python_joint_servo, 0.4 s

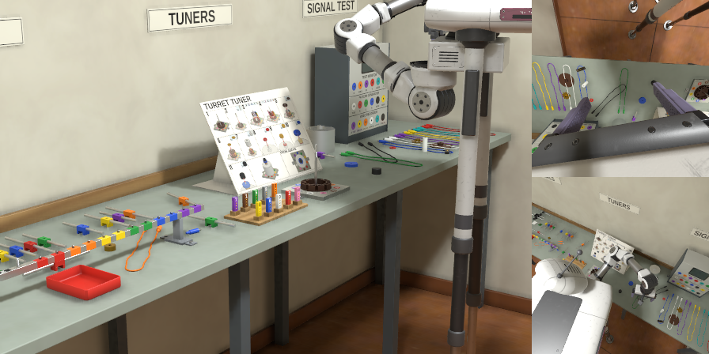R joints 22 114 58 106 56 111 38, 287 -377 370, 0 0 -100, 0 100 0, 110. Torso joints 564. Base. Camera -138 2398 659, 34 -91 -24, -94 -35 -1
arm.servo_j([0.388, 1.988, 1.011, 1.847, 0.977, 1.936, 0.672])
arm.gripper.move(0.110)
torso.move(0.564)
base.move(0.000, 0.000, 0.000)

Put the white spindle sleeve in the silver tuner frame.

arm.servo_j([0.386, 1.987, 1.009, 1.849, 0.977, 1.935, 0.672])
base.move(-0.029, -0.049, -0.201)
